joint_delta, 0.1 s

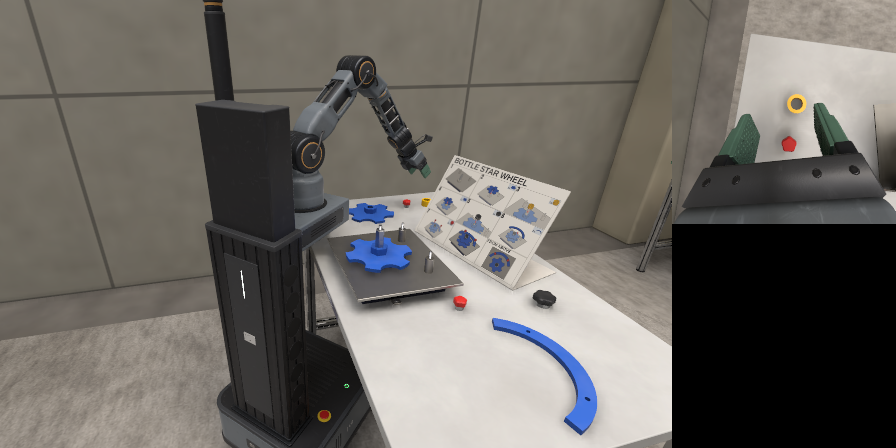R joints 16 40 101 -78 8 -97, 613 -182 149, 54 -30 -79, -42 -90 5, 68. Torso joints 578. Base. Camera -823 -687 607, 76 48 -42, 54 -84 0

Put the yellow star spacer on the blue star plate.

R532525484447416464500 B500500500
